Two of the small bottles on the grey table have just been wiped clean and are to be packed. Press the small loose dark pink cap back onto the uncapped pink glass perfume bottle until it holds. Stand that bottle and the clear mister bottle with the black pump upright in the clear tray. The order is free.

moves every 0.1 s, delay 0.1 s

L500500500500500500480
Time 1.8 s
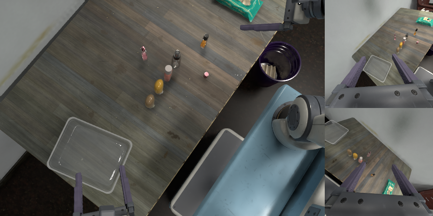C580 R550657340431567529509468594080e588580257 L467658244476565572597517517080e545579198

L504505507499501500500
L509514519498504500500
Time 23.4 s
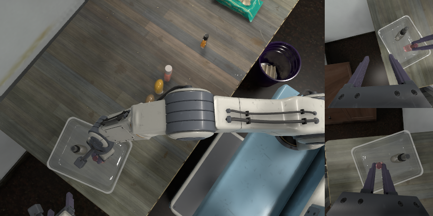C580 R446743252472593474432500573016e513630270 L424723219471590531572500569060e478601198

hold
hold
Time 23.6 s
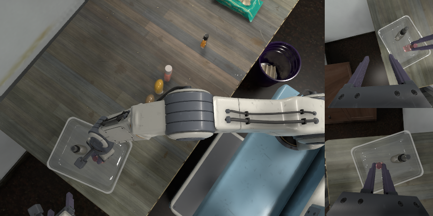C580 R446744252472593474432500573016e513631270 L424723219471590531572499569060e478601198

R500507500
R500514500499500500500
R500517500
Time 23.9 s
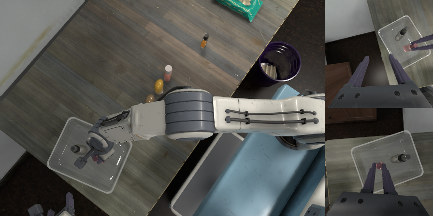C580 R446745252472593474432500573016e512632270 L424723219471590531572499569060e478601198

R499514500
R500509500
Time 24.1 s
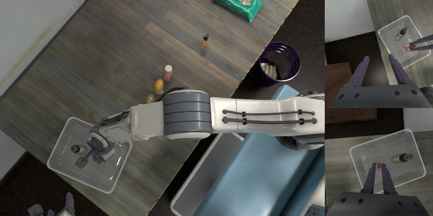C580 R445747252472592474432500573016e512633270 L424723219471590531572499569060e478601198

hold
hold
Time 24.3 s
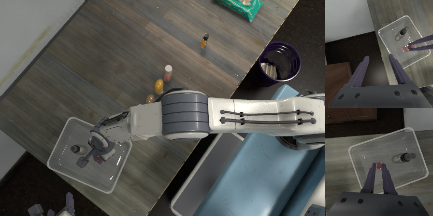C580 R445749252472592473432501573016e511635270 L424723219471590531572499569060e478601198

hold
R500501500500500500527
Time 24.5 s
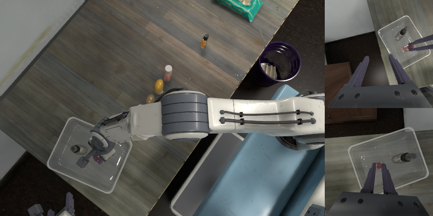C580 R445749252472592473432500573016e511635270 L424723219471590531572500569060e478601198

hold
hold
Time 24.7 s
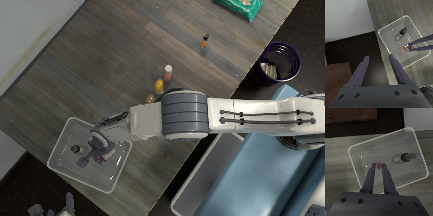C580 R445749252472592473432501573043e511635270 L424723219471590531572499569060e478601198

hold
R501493501
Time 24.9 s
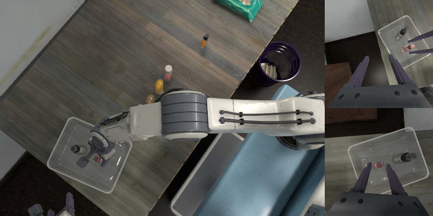C580 R445749252472592473432500573043e511635270 L424723219471590531572499569060e478601198

R502483502
R503468503
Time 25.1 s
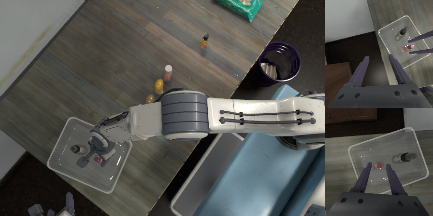C580 R446748252472592473432500573043e512634270 L424723219471590531572499569060e478601198

R505454504
R506445505
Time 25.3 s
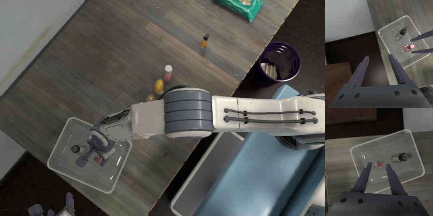C580 R446741252472592473432500573043e514628271 L424723219471590531572499569060e478601198

R506441506
R506445506
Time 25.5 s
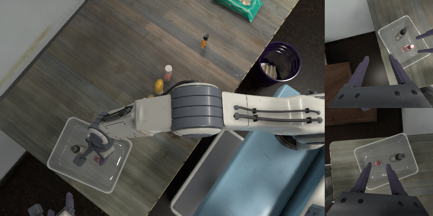C580 R447732253472592473432500573043e517621271 L424723219471590531572499569060e478601198

R505454505
R504468503
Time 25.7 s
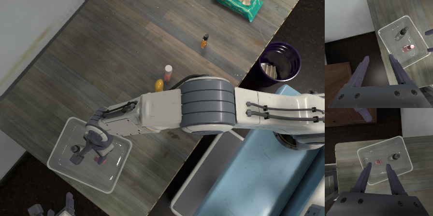C580 R448723254472592473432500573043e521616272 L424723219471590531572499569060e478601198

R502482502
hold
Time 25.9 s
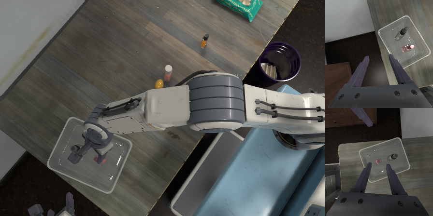C580 R448720254472592473432500573043e522614272 L424723219471590531572499569060e478601198

hold
hold
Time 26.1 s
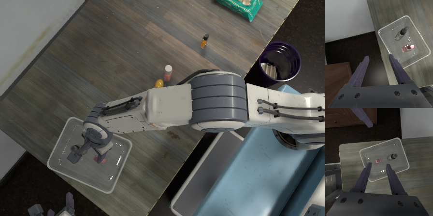C580 R448719255472592473432500573043e523613272 L424723219471590531572499569060e478601198

hold
hold
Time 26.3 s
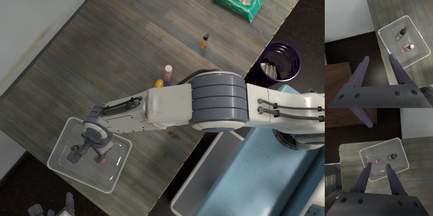C580 R448719255472592473432500573043e523613272 L424723219471590531572499569060e478601198

hold
hold
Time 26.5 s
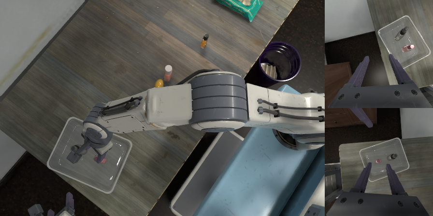C580 R448719255472592473432500573043e523613272 L424723219471590531572499569060e478601198

hold
hold
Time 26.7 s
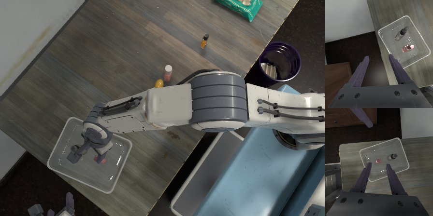C580 R448719255472592473432500573043e523613272 L424723219471590531572499569060e478601198

hold
hold
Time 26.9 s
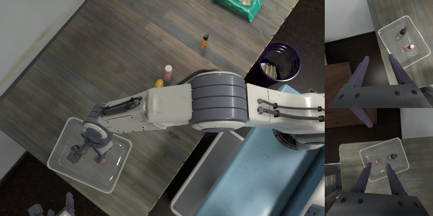C580 R448719255472592473432500573043e523613272 L424723219471590531572499569060e478601198

done
